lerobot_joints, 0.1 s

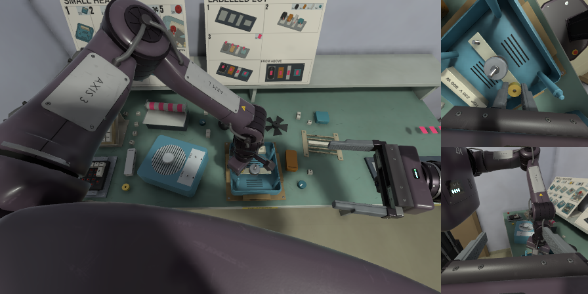R joints -44 68 43 132 -54 54 -139, 310 -168 362, -4 98 -21, 100 5 4, 110. L joints 95 2 -133 92 -47 4 -118, 415 12 46, 0 0 -100, -89 46 0, 23. Torso joints 808. Base. Camera 120 14 702, 49 12 -86, 24 -97 0
{"right_j1.pos": -43.7, "right_j2.pos": 67.7, "right_j3.pos": 42.7, "right_j4.pos": 131.7, "right_j5.pos": -54.1, "right_j6.pos": 54.0, "right_j7.pos": -138.9, "right_grip.pos": 100, "left_j1.pos": 95.3, "left_j2.pos": 2.1, "left_j3.pos": -133.1, "left_j4.pos": 91.8, "left_j5.pos": -46.9, "left_j6.pos": 4.0, "left_j7.pos": -118.3, "left_grip.pos": 21, "t1.pos": 808.0, "forward.pos": 0.0, "left.pos": 0.0, "turn_left.pos": 0.0}

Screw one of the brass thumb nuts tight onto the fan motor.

{"right_j1.pos": -43.8, "right_j2.pos": 67.7, "right_j3.pos": 42.7, "right_j4.pos": 131.7, "right_j5.pos": -54.2, "right_j6.pos": 54.0, "right_j7.pos": -139.1, "right_grip.pos": 100, "left_j1.pos": 96.7, "left_j2.pos": 0.8, "left_j3.pos": -135.3, "left_j4.pos": 92.2, "left_j5.pos": -44.4, "left_j6.pos": 5.2, "left_j7.pos": -139.0, "left_grip.pos": 35, "t1.pos": 808.6, "forward.pos": 0.1, "left.pos": 0.0, "turn_left.pos": 0.0}
